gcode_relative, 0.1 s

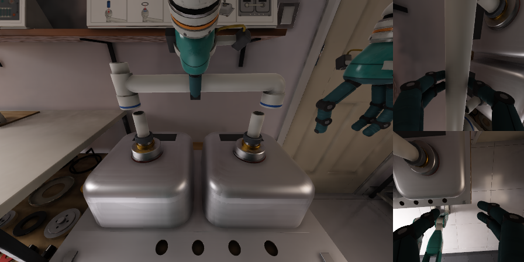R 442 -308 140, 0 -1 -100, -2 -100 1, 70, tips 0 -44 146, 12 43 147, -12 43 147. L 528 2 211, 75 0 -66, -66 0 -75, 34, tips 0 22 144, 12 -28 146, -12 -28 146. Base. Head 0 30. Camera 199 0 269, 87 0 -50, 0 -100 0

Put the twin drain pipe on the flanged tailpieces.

T1 G91 G1 X0.0 Y0.0 Z0.0 A0.0 B0.0 C0.0 S69.9
T2 G91 G1 X0.0 Y0.0 Z0.0 A0.0 B0.0 C0.0 S19.1
M100 (base) 0.2 -1.4 0.0
